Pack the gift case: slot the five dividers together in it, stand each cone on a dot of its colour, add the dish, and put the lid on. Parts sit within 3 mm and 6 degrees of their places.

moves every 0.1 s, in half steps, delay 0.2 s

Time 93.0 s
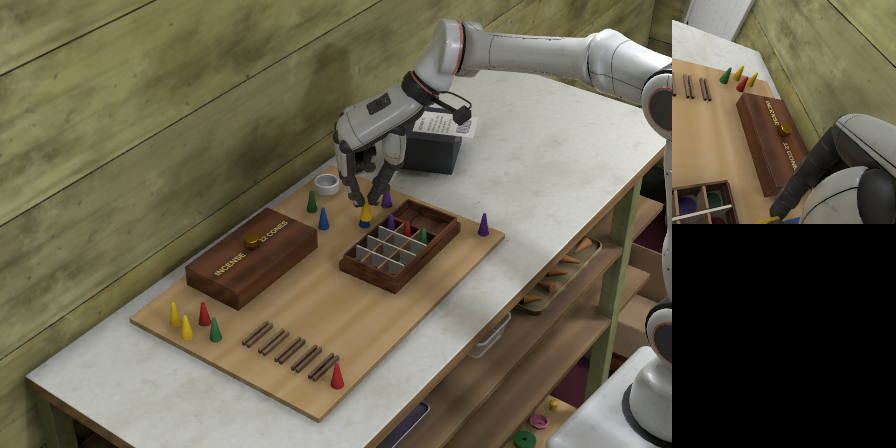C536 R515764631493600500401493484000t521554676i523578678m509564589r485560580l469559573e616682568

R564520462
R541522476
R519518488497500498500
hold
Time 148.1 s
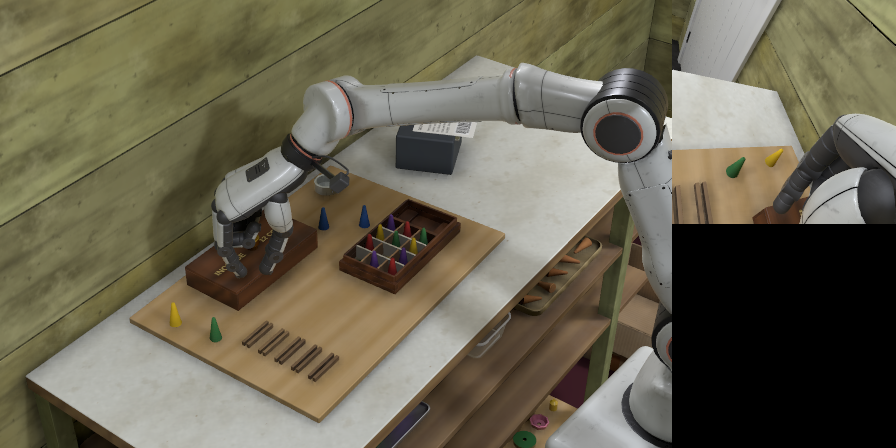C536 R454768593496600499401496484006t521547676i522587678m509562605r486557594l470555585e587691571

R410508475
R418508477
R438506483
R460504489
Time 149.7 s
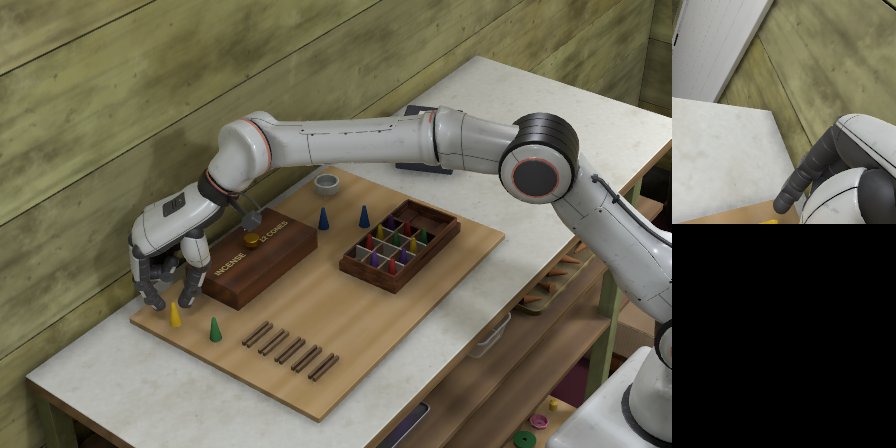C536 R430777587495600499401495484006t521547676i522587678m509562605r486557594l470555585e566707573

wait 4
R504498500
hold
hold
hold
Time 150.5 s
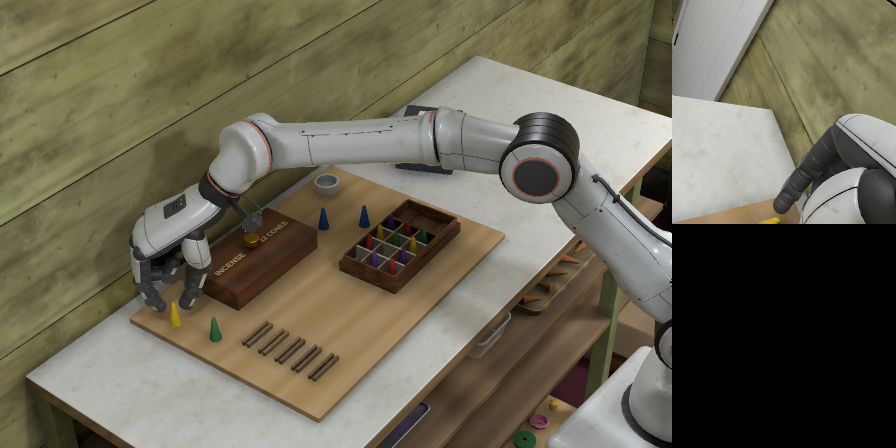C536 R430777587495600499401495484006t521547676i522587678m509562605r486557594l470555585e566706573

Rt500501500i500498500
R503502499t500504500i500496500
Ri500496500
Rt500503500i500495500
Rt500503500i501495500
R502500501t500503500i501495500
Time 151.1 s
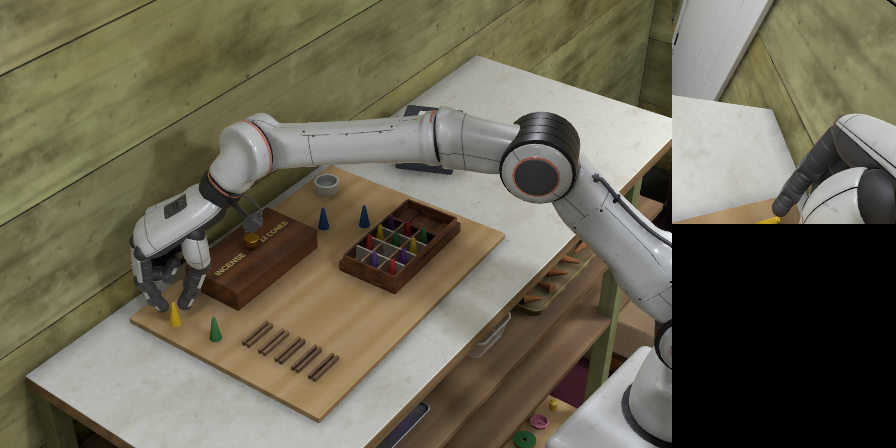C536 R430777587495600499401495484000t522551676i522582678m509562605r486557594l470555585e566706573

Rt500503500i501495500
Rt500499500i500499500
Rt501505498i501494497m500500498r500501498l500500499
R503498499t501512496i502488495m500499495r500500496l501500496
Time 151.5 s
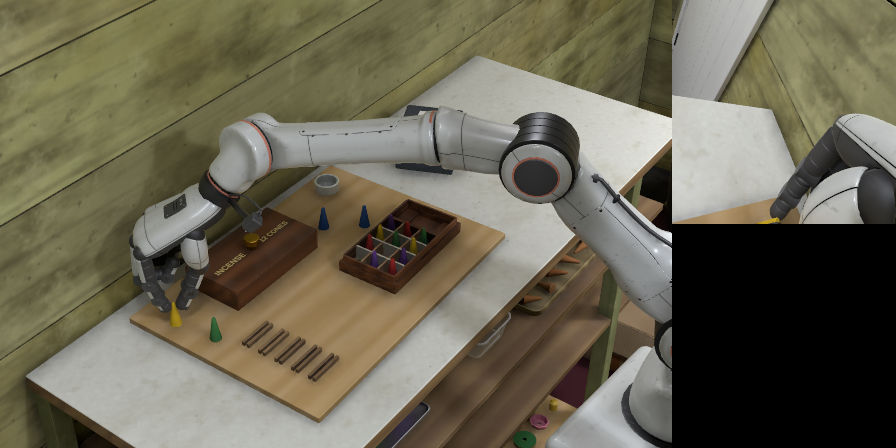C536 R430777587495600499401495484000t522552677i523578679m509562605r486557594l470555585e566707573

R504482500t501516495i502486495r500500496
R511462502m500500495r500500496l501501496
R532442513i502486495m500500495r500500496l501501496
R558438524r500500496
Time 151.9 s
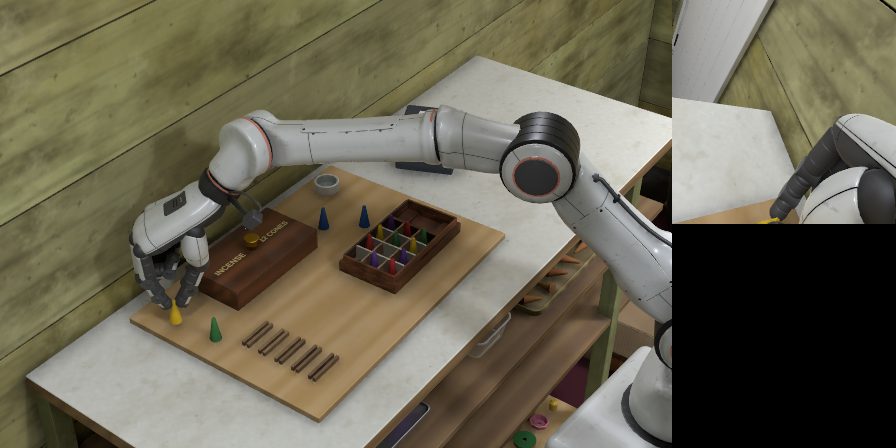C536 R431773587495600499401494484000t521554676i523577678m509562600r486557589l470556581e567706573

R581452533m500500496r500501496l500501497
R595474537m500500496r500501496l500501497
R602490540
R604494541m500500496r499501497l500501497
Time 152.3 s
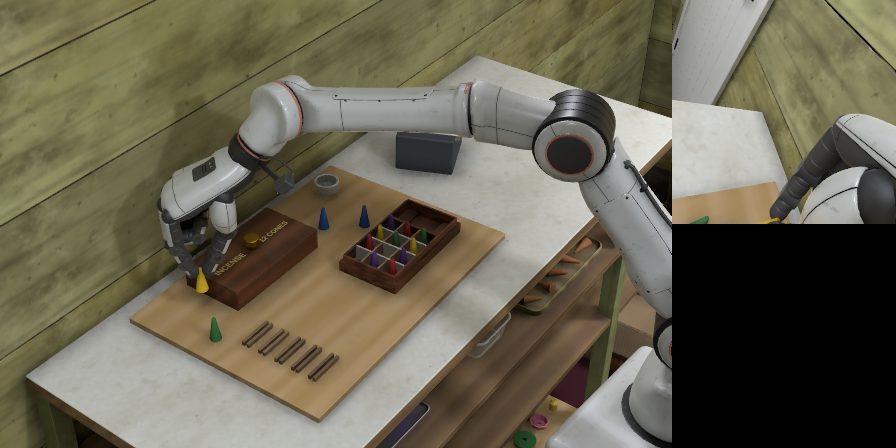C536 R447763594493600499401493484000t521554676i523577678m509562595r486558584l470557576e581695572

R604496541
R606496542m500501497r499502498l500501498
R605496543
R605496543m500502498r500502498l500501499
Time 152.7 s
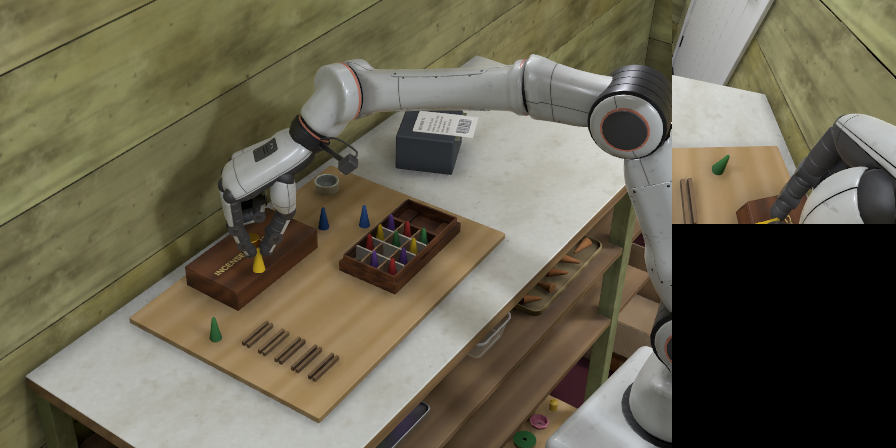C536 R469761603493600499402493484000t521554676i523577678m509562591r486559581l469559573e598687570

R602496540
R604496541
R606498542
R603502542
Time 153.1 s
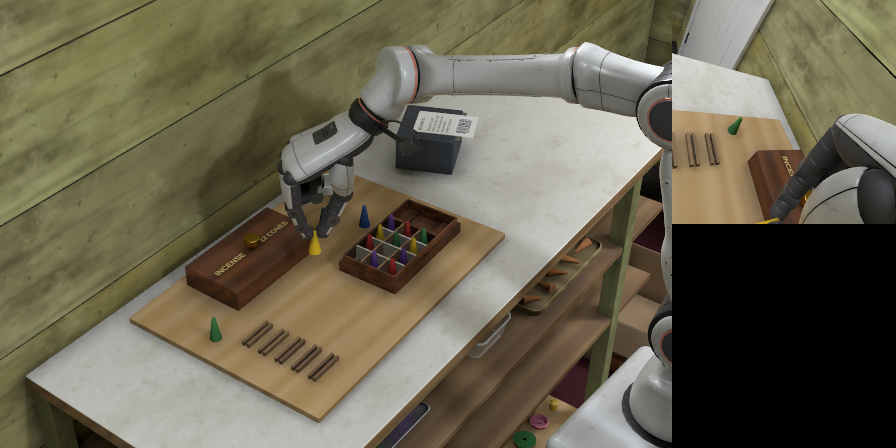C536 R494760613493600500402493484000t521554676i523577678m509565589r486560580l469560572e613683566

R596514538
R583530532
R556540523
R528540512
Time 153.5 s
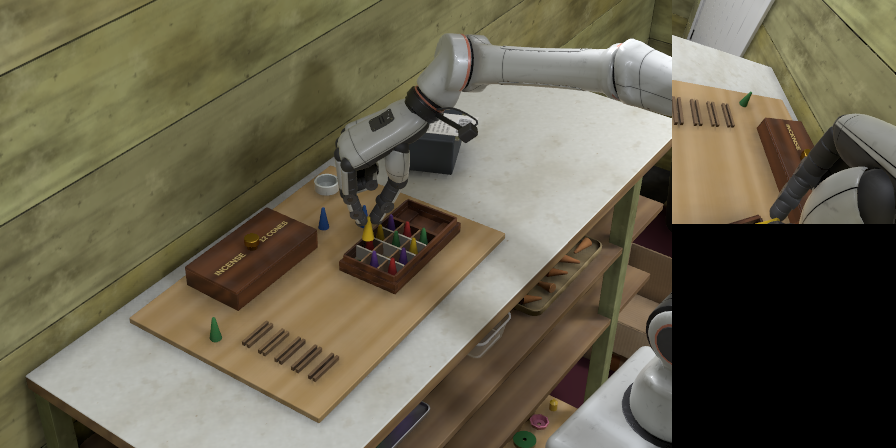C536 R513764621493600500402493484000t521554676i523577678m509565589r486560579l469560572e621681561

R510526504
R504510500499502497500
hold
hold
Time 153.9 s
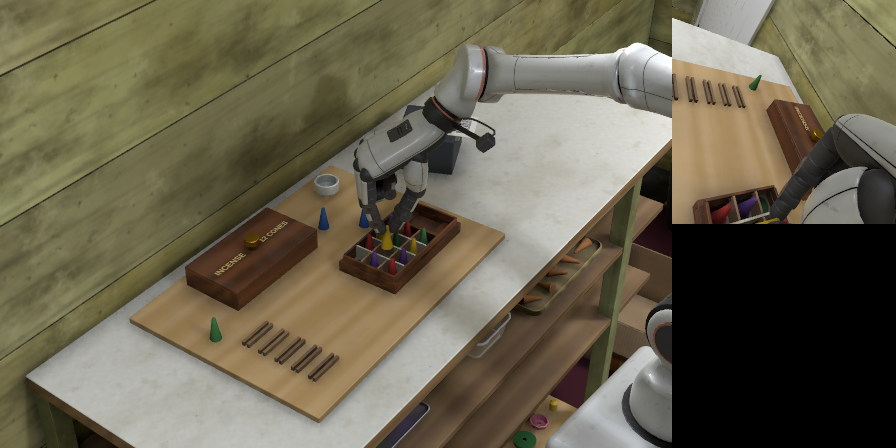C536 R515768622494600499401494485000t521554676i523577678m509565589r486560579l469560572e621681562

hold
hold
R500502500
R500504500
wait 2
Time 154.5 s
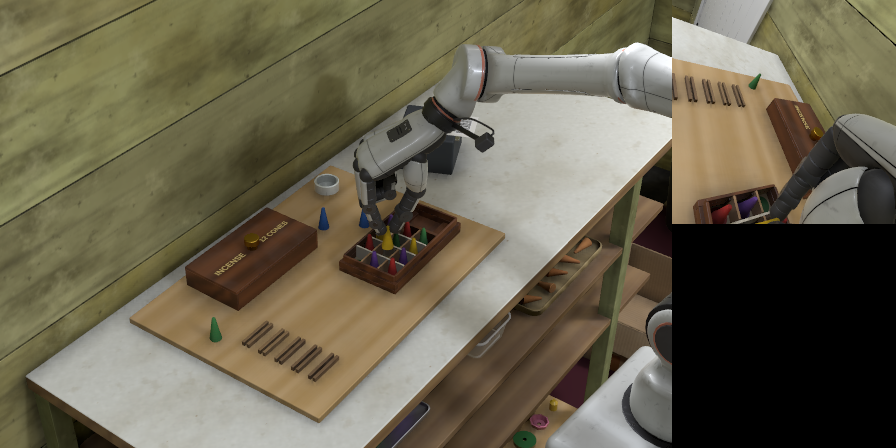C536 R515768622495600499401495485000t521554676i523577678m509565589r486560579l469560572e621681562

hold
R500514500
R498528499
R498532499
R500528500
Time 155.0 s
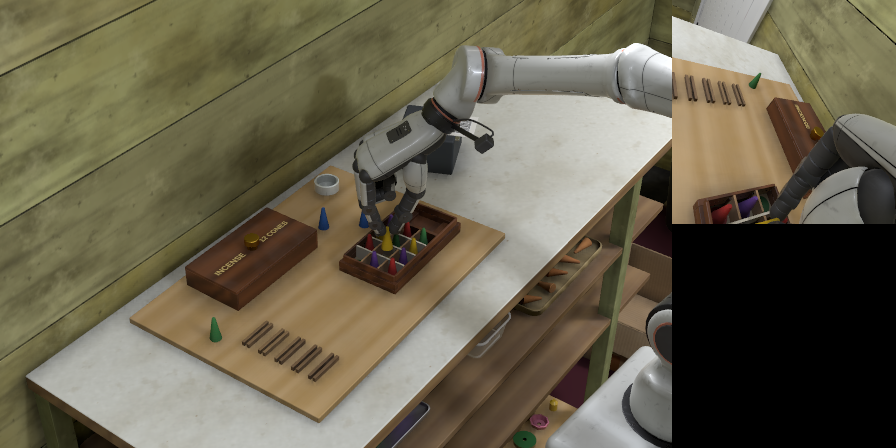C536 R515770622495600499401495485000t521554676i523577678m509565589r486560579l469560572e620682563

R503516499
hold
Rt502515495r499501500
hold
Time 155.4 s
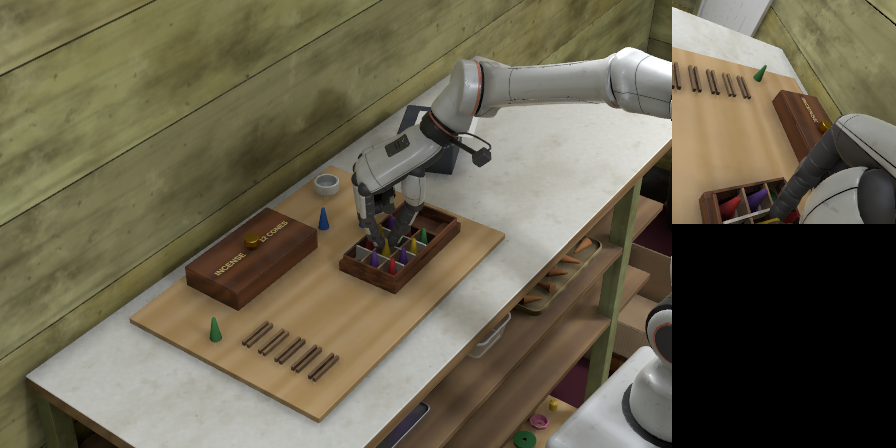C536 R515775622495600499401495485000t521554676i523577678m509565589r486560579l469560572e620682563

Rt502511496i502490496r500501500
Rt501504499i501496499r501500500
R500504500t500499500i500501500
Rt500499500
Rt500498500i500502500
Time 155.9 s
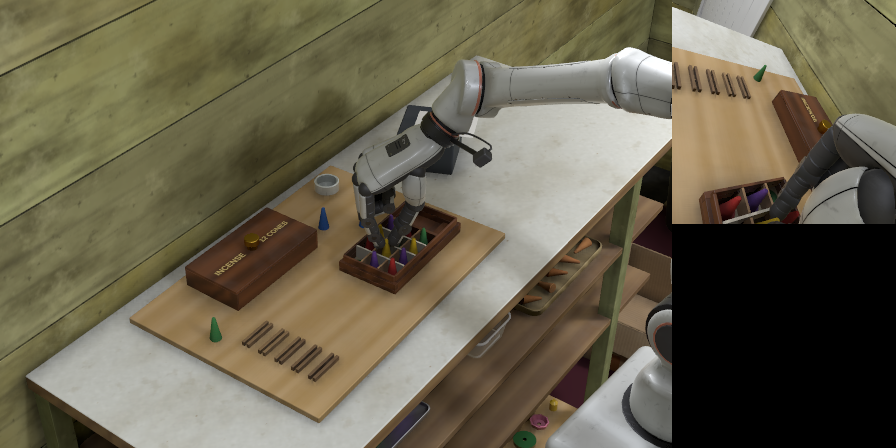C536 R515775622495600499401495485000t522553676i523578678m509565589r486561580l469560572e620682563

Rt500498500i499502500
Rt500496500i499504500
Rt500497500i499504500m500499502r499499501l500499501
Rt500499500i499505500m500501505r500496504l500500504
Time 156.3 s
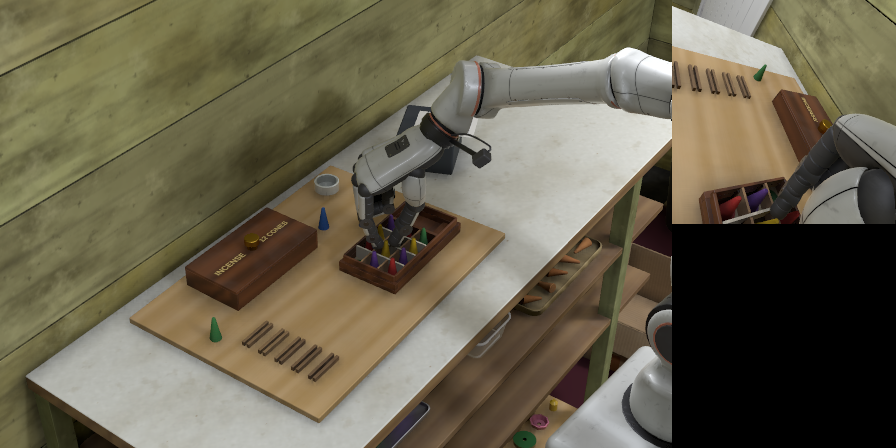C536 R515775622495600499401495485003t521549676i523581678m509564589r486561580l469560572e619682564

R503498499t500499500i499504500m500498509r500497509l501497507
R503484499i499503500m500495508l501498504
R496468495i500502500m500498508r500500505l501498506
R472464480i500501500m499500507r500500503l501499506
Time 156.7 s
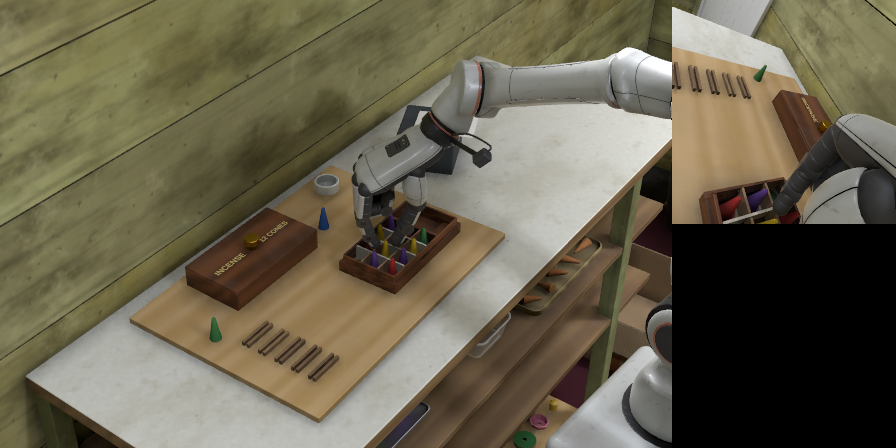C536 R515772622495600499401495485004t521548676i522586678m509561599r486557588l469557578e620682563

R445470464r500500503l501499505
R428486453r500500503
R418500447m500500502r500500503
R415506443
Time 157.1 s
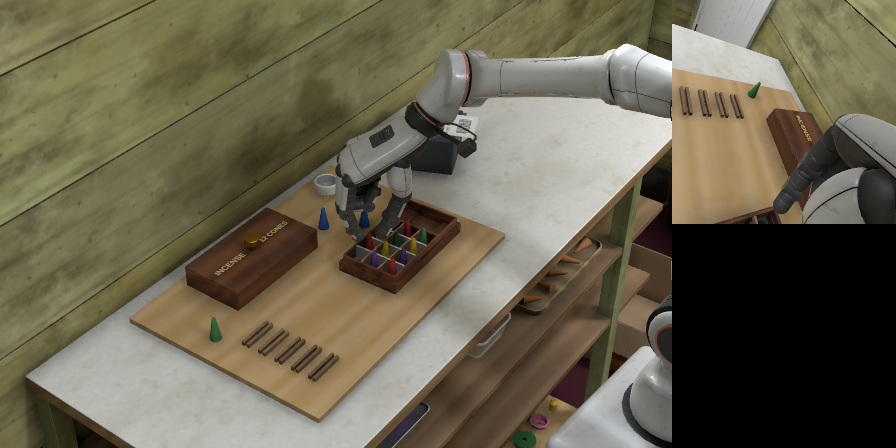C536 R502767613496600499401496485005t521547676i522587678m509561604r486557592l470556584e618682564

R414506442501498503500t500499500
R415506443
R412506444
R414506445
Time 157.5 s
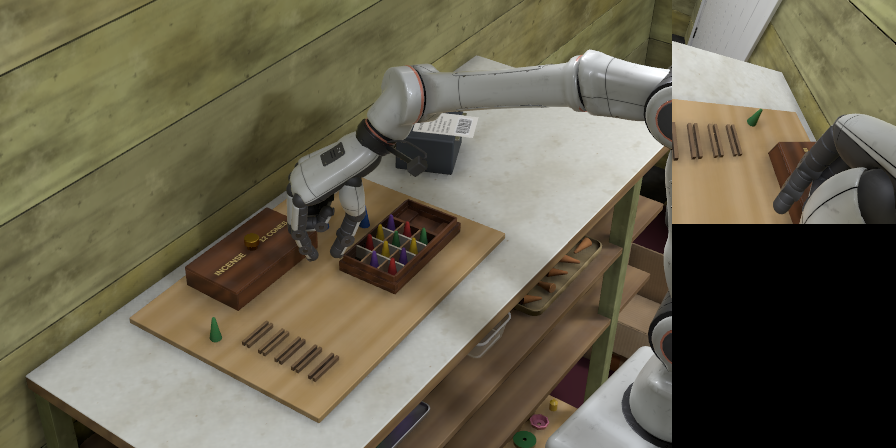C536 R485768602496600499401496484006t521547676i522587678m509561606r486557594l470556584e608683566

R415506443
R415506443
R414506445
R419506448
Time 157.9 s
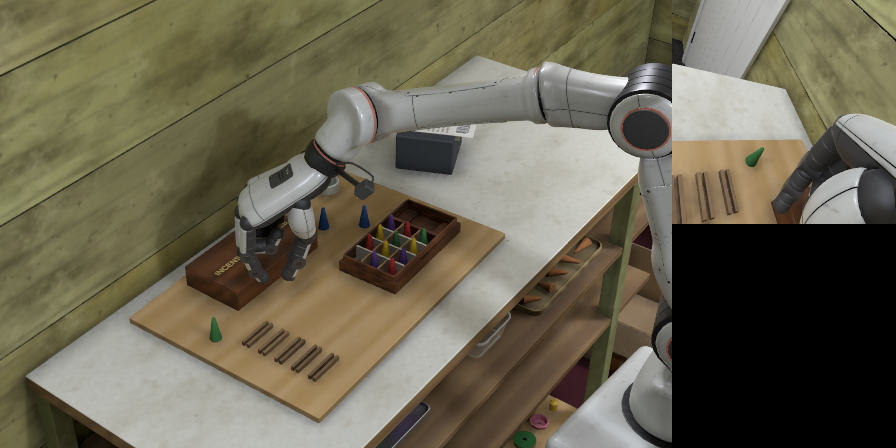C536 R463769588496600499401496484006t521546676i522587678m509561606r486557594l470556584e596687568

R425504449
R443502463
R465502476
R483502490
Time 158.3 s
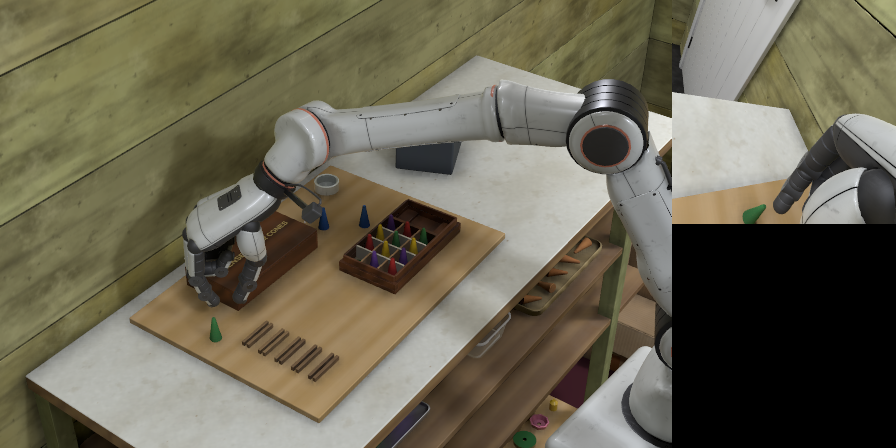C536 R449770579496600499401496484006t521546676i522587678m509561606r486557594l470556584e584692567

R497500498
hold
hold
R502502501500498500500
